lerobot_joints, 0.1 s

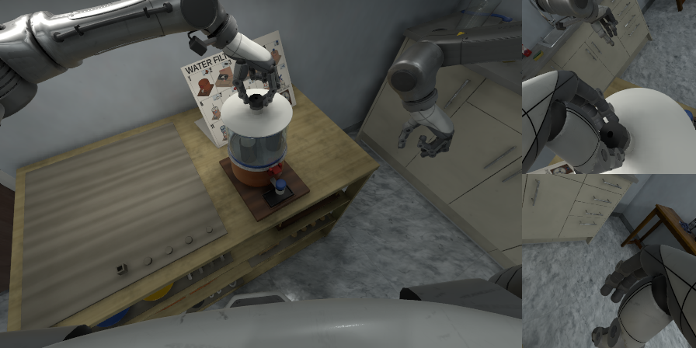R joints 90 78 -109 99 -94 95 -24, 490 -466 205, 0 0 -100, -51 -86 0, 42, tips 14 22 134, 26 79 135, 7 80 135, -11 44 71. L joints 82 41 -64 104 100 -62 -14, 594 -43 315, -1 2 -100, 2 100 2, 29, tips 15 -28 133, 26 -73 135, 7 -72 135, -11 -44 65. Torso joints 784. Base. Head -6 55. Camera 127 -9 671, 56 -6 -83, -10 -100 0
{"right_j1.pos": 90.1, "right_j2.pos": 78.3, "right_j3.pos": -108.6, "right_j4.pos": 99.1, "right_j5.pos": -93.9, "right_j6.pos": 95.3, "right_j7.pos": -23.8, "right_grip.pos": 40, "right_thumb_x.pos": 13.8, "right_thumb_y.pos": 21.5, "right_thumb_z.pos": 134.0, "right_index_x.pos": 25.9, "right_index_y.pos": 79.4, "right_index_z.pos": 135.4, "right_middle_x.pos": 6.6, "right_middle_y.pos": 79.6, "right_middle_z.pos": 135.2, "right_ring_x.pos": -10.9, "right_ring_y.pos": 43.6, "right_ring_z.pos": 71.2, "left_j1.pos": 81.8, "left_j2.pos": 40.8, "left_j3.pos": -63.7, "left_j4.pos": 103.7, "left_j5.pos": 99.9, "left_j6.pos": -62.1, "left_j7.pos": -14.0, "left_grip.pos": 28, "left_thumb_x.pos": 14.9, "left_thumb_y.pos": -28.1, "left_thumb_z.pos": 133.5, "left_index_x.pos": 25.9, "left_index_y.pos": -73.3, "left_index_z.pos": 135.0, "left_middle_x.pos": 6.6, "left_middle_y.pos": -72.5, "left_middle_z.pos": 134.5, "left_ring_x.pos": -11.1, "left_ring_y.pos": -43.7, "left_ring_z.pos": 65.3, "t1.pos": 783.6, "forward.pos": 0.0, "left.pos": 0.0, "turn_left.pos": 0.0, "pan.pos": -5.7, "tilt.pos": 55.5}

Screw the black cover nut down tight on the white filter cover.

{"right_j1.pos": 90.1, "right_j2.pos": 78.3, "right_j3.pos": -108.6, "right_j4.pos": 99.1, "right_j5.pos": -93.9, "right_j6.pos": 95.4, "right_j7.pos": -23.9, "right_grip.pos": 41, "right_thumb_x.pos": 14.3, "right_thumb_y.pos": 21.3, "right_thumb_z.pos": 134.0, "right_index_x.pos": 25.9, "right_index_y.pos": 79.5, "right_index_z.pos": 135.4, "right_middle_x.pos": 6.3, "right_middle_y.pos": 79.9, "right_middle_z.pos": 135.1, "right_ring_x.pos": -10.9, "right_ring_y.pos": 43.6, "right_ring_z.pos": 71.3, "left_j1.pos": 82.0, "left_j2.pos": 34.3, "left_j3.pos": -58.9, "left_j4.pos": 90.6, "left_j5.pos": 114.1, "left_j6.pos": -76.8, "left_j7.pos": -45.1, "left_grip.pos": 15, "left_thumb_x.pos": 14.9, "left_thumb_y.pos": -28.4, "left_thumb_z.pos": 133.5, "left_index_x.pos": 25.8, "left_index_y.pos": -73.2, "left_index_z.pos": 135.0, "left_middle_x.pos": 6.6, "left_middle_y.pos": -72.4, "left_middle_z.pos": 134.5, "left_ring_x.pos": -11.1, "left_ring_y.pos": -43.7, "left_ring_z.pos": 66.9, "t1.pos": 783.6, "forward.pos": 0.0, "left.pos": 0.1, "turn_left.pos": 0.0, "pan.pos": -5.7, "tilt.pos": 55.4}
